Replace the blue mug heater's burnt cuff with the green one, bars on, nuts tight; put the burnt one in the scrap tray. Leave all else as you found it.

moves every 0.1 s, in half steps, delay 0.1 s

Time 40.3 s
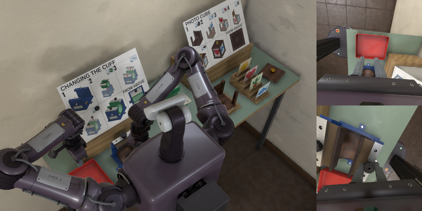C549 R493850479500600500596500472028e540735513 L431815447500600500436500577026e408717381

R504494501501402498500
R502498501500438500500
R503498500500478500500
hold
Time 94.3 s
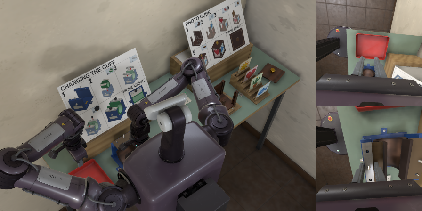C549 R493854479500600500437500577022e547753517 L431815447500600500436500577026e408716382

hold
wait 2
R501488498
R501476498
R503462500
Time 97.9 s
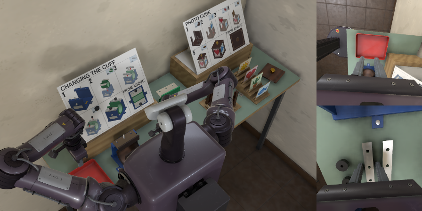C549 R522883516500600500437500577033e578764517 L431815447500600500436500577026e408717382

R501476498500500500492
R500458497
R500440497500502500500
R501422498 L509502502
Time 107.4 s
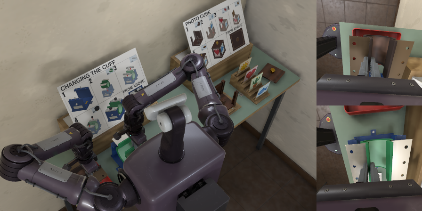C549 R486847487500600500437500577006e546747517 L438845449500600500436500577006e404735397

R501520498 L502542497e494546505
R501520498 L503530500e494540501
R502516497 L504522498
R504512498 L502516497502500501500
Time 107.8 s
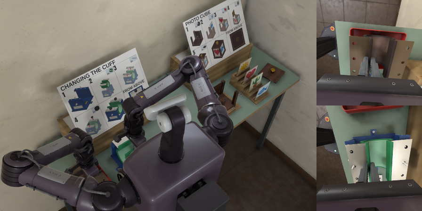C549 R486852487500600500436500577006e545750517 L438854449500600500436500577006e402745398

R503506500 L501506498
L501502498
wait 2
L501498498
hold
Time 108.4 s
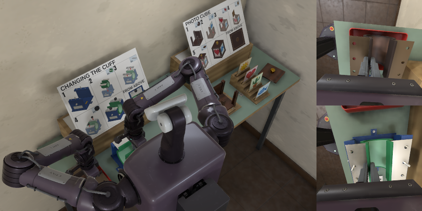C549 R486853487500600500437500577006e545751517 L438855449500600500436500577006e402747398

hold
hold
L501496498
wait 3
R501500498500500500517 L503502500500500500517
L503504500
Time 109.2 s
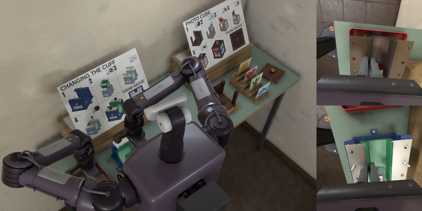C549 R486853487500600500437500577006e545751517 L438855449500600500436500577006e402746398

hold
hold
hold
hold
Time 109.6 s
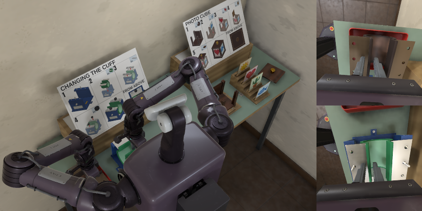C549 R486854487500600500437500577023e545752516 L438856449500600500436500577023e402747398

R504500498
hold
hold
hold
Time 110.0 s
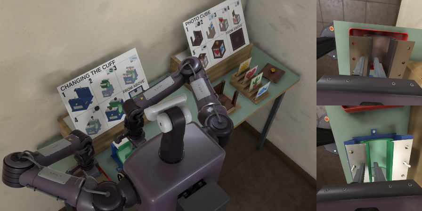C549 R486854487500600500437500577023e545752516 L438856449500600500436500577023e402747398

R501488498 L501490498
R501476498 L501480498
R503460500 L501462498
R504452501500500500514 L502446497500500500540
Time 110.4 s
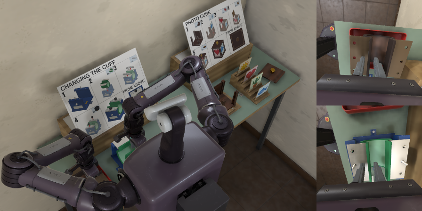C549 R486850487500600500437500577023e545750517 L438853449500600500436500577023e402746397

R510458507 L499428494500500500540
R517472518 L496418489500500500540
R528486536 L490416480500500500540e500458457
R541496551 L485420474499500502537e503460457
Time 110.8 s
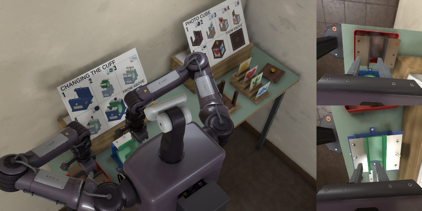C549 R488843489500600500437500577034e550746517 L438839448500600501436499577043e401739391

R553498565 L485432474e501474458
R559500575 L487446478e503474462
R561500579 L492464484e505474476
R561500579 L496478489498500499500e506480489
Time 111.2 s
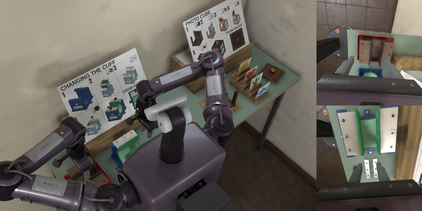C549 R500843505500600500437500577037e565745518 L434823442500600501436499577080e402732380

R556510575 L498490493e504488498
R552524570 L500496497
R542544554
R528566536e499522502
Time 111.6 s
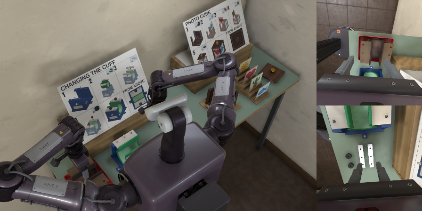C549 R512846522500600500437500577037e578746517 L433821441500600500436500577080e403729378

R514582518
R505588504
R503582500
R501568498
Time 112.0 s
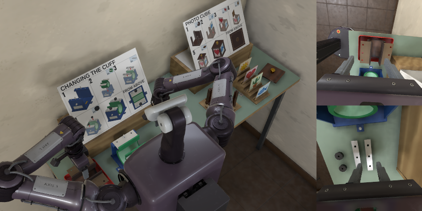C549 R515865526501600500436501577037e576753518 L433821442500600500436500577080e403729378

R500546497
R501526496
R501510498
R501502498
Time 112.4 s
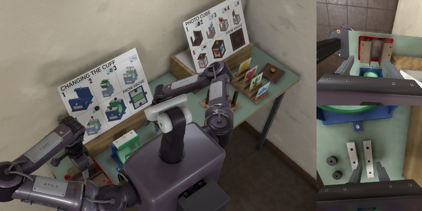C549 R515875526500600500436500577037e573759518 L433821442500600500436500577080e403729378

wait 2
R501498498500498500500
R501500498
R501506498
R501512498
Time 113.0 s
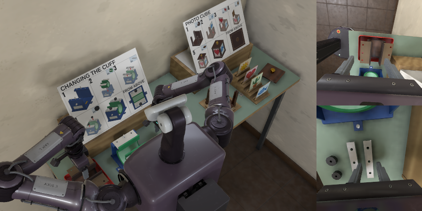C549 R515875526500600500436500577037e573759518 L433821442500600500436500577080e403729378

R501524498
R500532497
R501528498
R501518498
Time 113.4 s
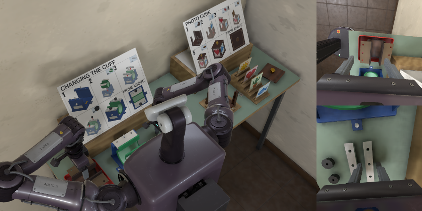C549 R515880526500600500436500577037e571762518 L433821441500600500436500577080e403729378

hold
hold
hold
hold
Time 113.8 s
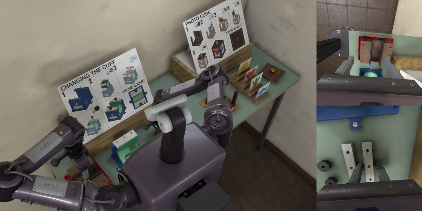C549 R515882526500600500436500577037e570763518 L433821441500600500436500577080e403729378

R500500497500500500476
R501500496
hold
hold
hold
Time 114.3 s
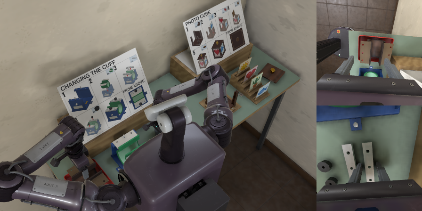C549 R515883525500600500436500577037e570763518 L433821442500600500436500577080e403729378

hold
hold
hold
hold
R501486498
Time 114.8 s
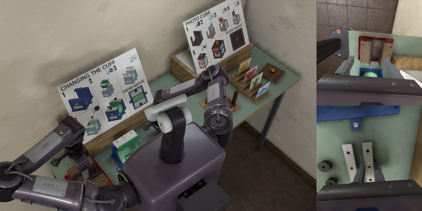C549 R515883525500600500436500577021e570763518 L433821441500600500436500577080e403729378

R501472498
R500448500
R500424497
R500406497
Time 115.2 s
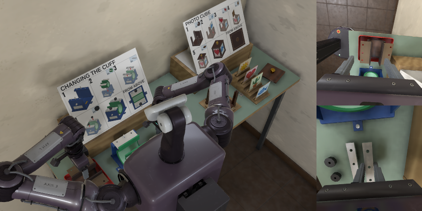C549 R515877525500600500436500577021e573760518 L433821442500600500436500577080e403729378

R500398497e525454497
R492400494e514452498
R478410489
R454434478
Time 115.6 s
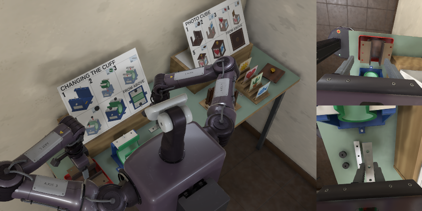C549 R514855525500600500436500577021e579750517 L433821441500600500436500577080e403729378

R433460466
R416480459500500500500
R407494454e405498503
R403498452
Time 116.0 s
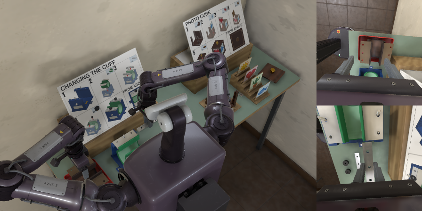C549 R500845519500600500436500577021e568747519 L433821442500600500436500577080e403729378

R407498454
R416498459
R429498464
R452498474
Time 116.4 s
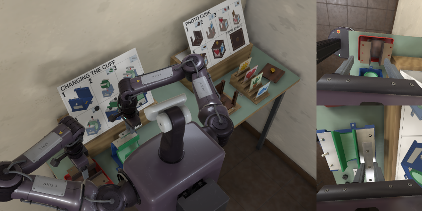C549 R477845508501600500436500577021e547748517 L433821441500600500436500577080e403729378

R472498484
R488498493
hold
hold
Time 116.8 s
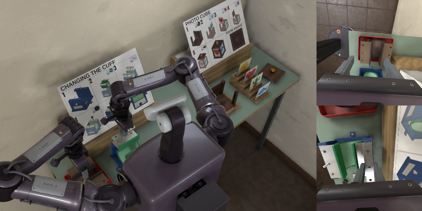C549 R471845505500600500436500577021e539749515 L433821441500600500436500577080e403729378

hold
R504506498
R504514498
R504518501
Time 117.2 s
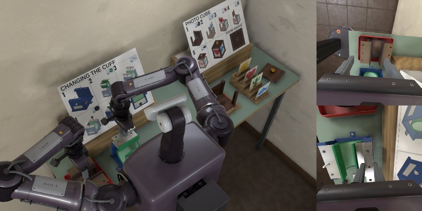C549 R471846505500600500436500577021e539749515 L433821441500600500436500577080e403729378

R504520501e494508498
R503522500e493506500
R501520498
R504518498
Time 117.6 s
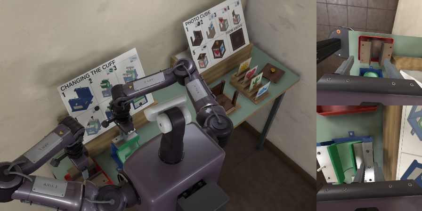C549 R471851505500600500436500577021e538751515 L433821441500600500436500577080e403729378

R504516498
hold
R503500500
hold
hold
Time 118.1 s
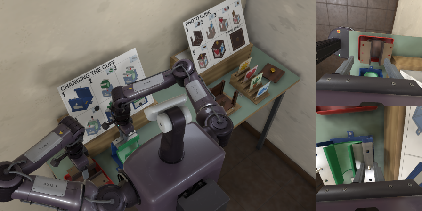C549 R471854505500600500436500577021e538753514 L433821441500600500436500577080e403729378

R503500500500500500512
hold
hold
hold
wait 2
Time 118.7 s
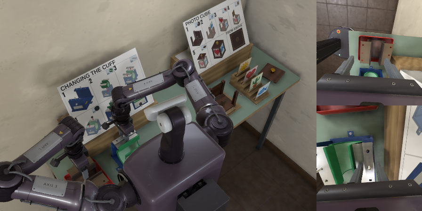C549 R471854505500600500436500577033e538753514 L433821441500600500436500577080e403729378

hold
hold
R501488498
R501476498
R503460500
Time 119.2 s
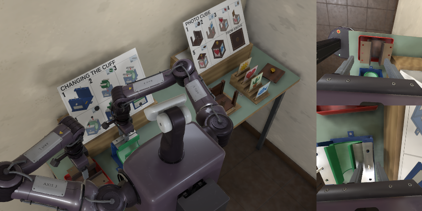C549 R471852505500600500436500577033e538753514 L433821441500600500436500577080e403729378

R507450500500500500503
R516456502 L503498500
R530472503e524470505
R553488510e541466509
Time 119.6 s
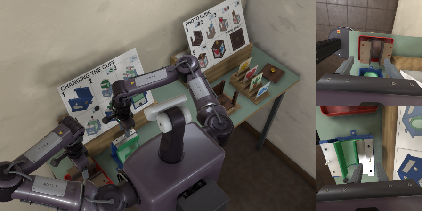C549 R473843505500600500436500577033e541748515 L433821441500600500436500577080e403729378

R574496516e559480512
R588500519e578492514
R599500522
R604500521
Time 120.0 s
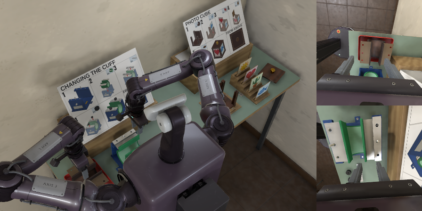C549 R490842509500600500436500577036e554743518 L433821441500600500436500577080e403729378

R603500520
R597506521500500500500
R591518519
R575540514
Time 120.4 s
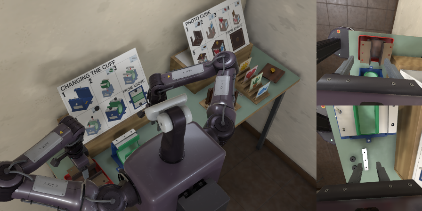C549 R512844514499600500436500577036e577744517 L433821442500600500436500577080e403729378

R554564511
R531582506
R512592501
R503586500
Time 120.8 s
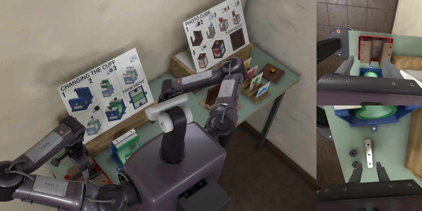C549 R522859516500600500436500577036e586750515 L433821442500600500436500577080e403729378

R500572497
R501550496
R502528497
R501510498
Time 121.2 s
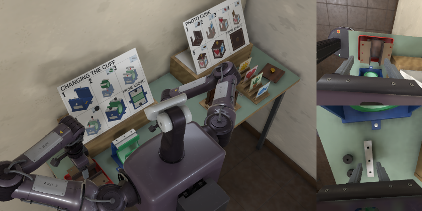C549 R522874516500600500436500577036e581758517 L433821442500600500436500577080e403729378

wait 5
R500498497
hold
hold
hold
R501506498
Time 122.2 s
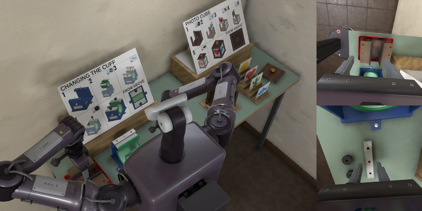C549 R522875516500600500436500577036e580759517 L433821442500600500436500577080e403729378

R501514498
R501526498e493522500
R501532498e494532498
R501528498e491526498
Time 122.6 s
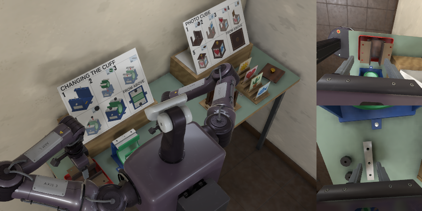C549 R522878516500600500436500577036e580761517 L433821442500600500436500577080e403729378

R500518497
R498508499
hold
hold
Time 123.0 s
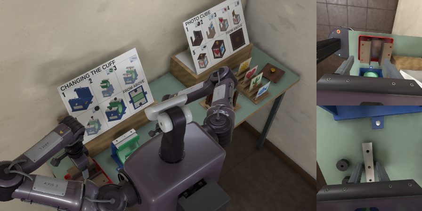C549 R522883516500600500436500577036e579765516 L433821442500600500436500577080e403729378

hold
R503498500500500500476
hold
hold
hold
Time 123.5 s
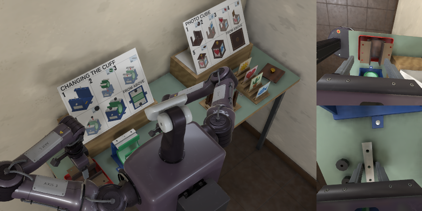C549 R522883517500600500436500577027e579765516 L433821442500600500436500577080e403729378

hold
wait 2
R502486497
R502472497
R501448498
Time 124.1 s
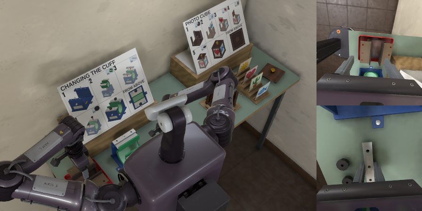C549 R522882516500600500436500577021e580764516 L433821442500600500436500577080e403729378

R501426498
R501408498
R498398496
R493400490e512460497 Le500500503
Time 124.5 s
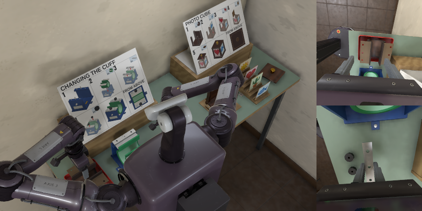C549 R522867516500600500436500577021e586758515 L433821442500600500436500577080e403729378

R486410479e500466500
R470434460e480476507
R456460439e449484514
R444482425
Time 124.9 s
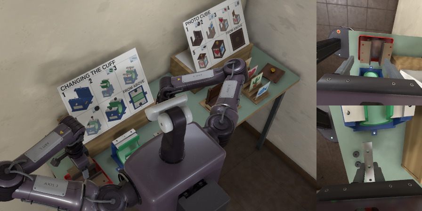C549 R519848512500600500436500577021e587751515 L433821442500600500436500577080e403729378

R436494416
R434498415
R437498414e398494505
R444498422e401480498
